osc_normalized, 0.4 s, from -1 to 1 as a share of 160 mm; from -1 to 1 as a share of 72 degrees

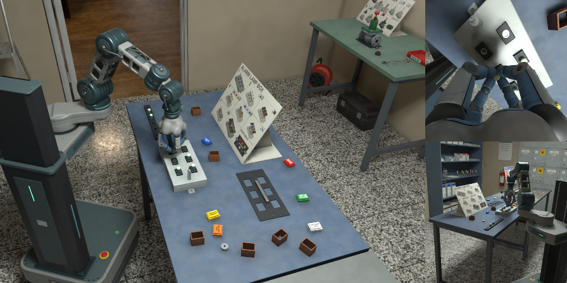R 24 -522 98, 1 1 -100, -77 -64 -1, 10, tips 0 -13 157, 14 0 158, 0 15 158, -15 0 156. Base. Camera -1126 -929 1045, 78 17 -60, 23 -97 3

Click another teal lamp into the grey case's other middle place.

[-0.091, -0.066, -0.085, -0.001, -0.001, -0.091, 1.00, 0.000, 0.000, 0.000, 0.000, 0.000, 0.000, 0.000, 0.000, 0.000, 0.000, 0.000, 0.000, 0.000, 0.000, 0.000]
